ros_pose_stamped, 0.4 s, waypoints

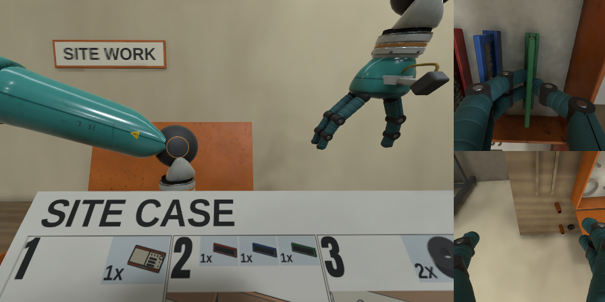R 520 -263 301, 42 2 -91, -1 100 1, 126, tips 0 -72 145, 12 71 147, -12 71 146. L 462 85 58, 0 0 -100, -100 -1 0, 0, tips 0 9 145, 12 -9 146, -12 -9 146. Base. Head 0 5. Camera 200 0 307, 100 0 -9, 0 -100 0
right_pose: {position: {x: 0.5196, y: -0.2627, z: 0.3013}, orientation: {x: -0.005, y: 0.977, z: 0.007, w: 0.215}}
right_gripper: {position: 0.1258}
right_thumb: {thumb_x: 0.0000, thumb_y: -0.0719, thumb_z: 0.1454}
right_index: {index_x: 0.0115, index_y: 0.0710, index_z: 0.1468}
right_middle: {middle_x: -0.0115, middle_y: 0.0709, middle_z: 0.1464}
left_pose: {position: {x: 0.4618, y: 0.0855, z: 0.0581}, orientation: {x: 0.711, y: -0.703, z: 0.000, w: 0.003}}
left_gripper: {position: 0.0002}
left_thumb: {thumb_x: 0.0000, thumb_y: 0.0087, thumb_z: 0.1448}
left_index: {index_x: 0.0115, index_y: -0.0086, index_z: 0.1465}
left_middle: {middle_x: -0.0115, middle_y: -0.0086, middle_z: 0.1460}
base: {forward: 0.0000, left: 0.0000, turn_left: 0.000}
head: {pan: 0.002, tilt: 0.088}

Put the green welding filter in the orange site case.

right_pose: {position: {x: 0.5195, y: -0.2628, z: 0.3013}, orientation: {x: -0.005, y: 0.977, z: 0.007, w: 0.215}}
right_gripper: {position: 0.1260}
right_thumb: {thumb_x: 0.0000, thumb_y: -0.0720, thumb_z: 0.1455}
right_index: {index_x: 0.0115, index_y: 0.0709, index_z: 0.1469}
left_pose: {position: {x: 0.4619, y: 0.0858, z: 0.0512}, orientation: {x: 0.711, y: -0.703, z: 0.000, w: 0.003}}
left_gripper: {position: 0.0000}
left_thumb: {thumb_x: 0.0000, thumb_y: -0.0103, thumb_z: 0.1348}
left_index: {index_x: 0.0115, index_y: 0.0075, index_z: 0.1393}
left_middle: {middle_x: -0.0115, middle_y: 0.0068, middle_z: 0.1386}
base: {forward: -0.0001, left: 0.0001, turn_left: 0.000}
head: {pan: 0.002, tilt: 0.090}
